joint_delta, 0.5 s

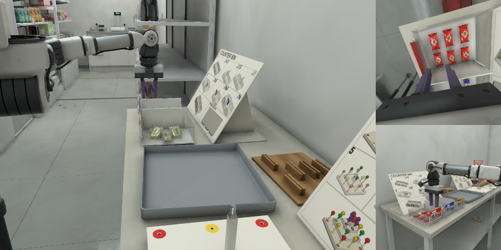R joints -83 95 85 80 86 96 110, 676 401 944, 0 1 -100, 95 -30 0, 35. Torso joints 614. Base. Camera 274 -707 1247, 44 83 -35, 89 -46 2

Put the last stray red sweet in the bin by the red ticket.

R397576463548421539540500
